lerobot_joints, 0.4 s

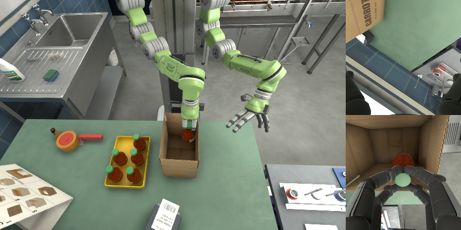R joints -30 37 44 28 52 -138 -96, 592 86 248, 3 0 -100, -100 4 -3, 1, tips 19 -8 145, 18 8 144, -18 10 145, -18 -11 145. L joints 27 -10 73 50 61 -104 -54, 612 334 229, 57 -24 -79, -28 84 -46, 126, tips 19 100 127, 18 -102 129, -18 -100 130, -18 102 129. Torso joints 828. Base. Camera 1001 63 897, -57 -6 -82, -4 100 -5
{"right_j1.pos": -29.5, "right_j2.pos": 37.4, "right_j3.pos": 44.3, "right_j4.pos": 28.1, "right_j5.pos": 51.5, "right_j6.pos": -138.3, "right_j7.pos": -95.9, "right_grip.pos": 0, "right_thumb_x.pos": 19.5, "right_thumb_y.pos": -8.4, "right_thumb_z.pos": 144.5, "right_index_x.pos": 18.4, "right_index_y.pos": 8.1, "right_index_z.pos": 144.5, "right_middle_x.pos": -18.4, "right_middle_y.pos": 9.6, "right_middle_z.pos": 145.1, "right_ring_x.pos": -18.4, "right_ring_y.pos": -11.3, "right_ring_z.pos": 145.3, "left_j1.pos": 26.9, "left_j2.pos": -10.2, "left_j3.pos": 73.1, "left_j4.pos": 49.8, "left_j5.pos": 61.1, "left_j6.pos": -104.2, "left_j7.pos": -54.2, "left_grip.pos": 100, "left_thumb_x.pos": 18.5, "left_thumb_y.pos": 100.1, "left_thumb_z.pos": 127.3, "left_index_x.pos": 18.4, "left_index_y.pos": -102.4, "left_index_z.pos": 128.6, "left_middle_x.pos": -18.4, "left_middle_y.pos": -100.0, "left_middle_z.pos": 130.1, "left_ring_x.pos": -18.4, "left_ring_y.pos": 102.2, "left_ring_z.pos": 128.8, "t1.pos": 827.5, "forward.pos": 0.0, "left.pos": 0.0, "turn_left.pos": 0.0}

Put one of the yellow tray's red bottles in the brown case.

{"right_j1.pos": -29.2, "right_j2.pos": 37.6, "right_j3.pos": 32.5, "right_j4.pos": 30.9, "right_j5.pos": 44.3, "right_j6.pos": -126.0, "right_j7.pos": -104.0, "right_grip.pos": 0, "right_thumb_x.pos": 18.4, "right_thumb_y.pos": -2.4, "right_thumb_z.pos": 141.6, "right_index_x.pos": 18.4, "right_index_y.pos": -3.7, "right_index_z.pos": 138.6, "right_middle_x.pos": -18.4, "right_middle_y.pos": -3.4, "right_middle_z.pos": 139.0, "right_ring_x.pos": -18.4, "right_ring_y.pos": 1.6, "right_ring_z.pos": 139.4, "left_j1.pos": 26.9, "left_j2.pos": -10.2, "left_j3.pos": 73.1, "left_j4.pos": 49.8, "left_j5.pos": 61.2, "left_j6.pos": -104.2, "left_j7.pos": -54.2, "left_grip.pos": 100, "left_thumb_x.pos": 18.5, "left_thumb_y.pos": 100.8, "left_thumb_z.pos": 126.5, "left_index_x.pos": 18.4, "left_index_y.pos": -102.4, "left_index_z.pos": 128.7, "left_middle_x.pos": -18.4, "left_middle_y.pos": -101.7, "left_middle_z.pos": 128.8, "left_ring_x.pos": -18.4, "left_ring_y.pos": 102.2, "left_ring_z.pos": 128.8, "t1.pos": 827.6, "forward.pos": -0.1, "left.pos": 0.0, "turn_left.pos": 0.0}
